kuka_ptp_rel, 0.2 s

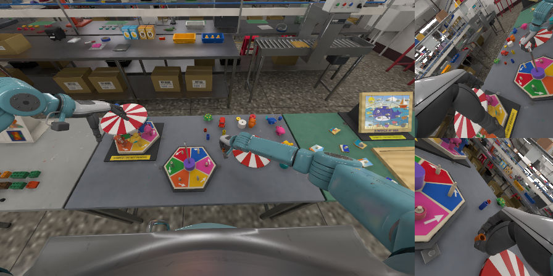R joints 48 24 -80 69 29 -37 42, 522 -111 42, 0 0 -100, 92 39 0, 12, tips 15 33 124, 21 62 126, 4 58 125. L joints 48 74 -45 113 78 -59 4, 452 331 323, 0 0 -100, -87 50 0, 96, tips 15 12 123, 21 -106 124, 4 -106 125. Torso joints 450. Base. Camera 104 -3 699, 61 -2 -79, -3 -100 0

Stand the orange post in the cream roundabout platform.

R: PTP_REL {A1 -3.03, A2 2.37, A3 1.51, A4 12.07, A5 -6.93, A6 -8.23, A7 6.31}
R: GRIP(0.0)
L: PTP_REL {A1 0.03, A2 -0.04, A3 0.00, A4 -0.06, A5 0.02, A6 -0.03, A7 -0.04}
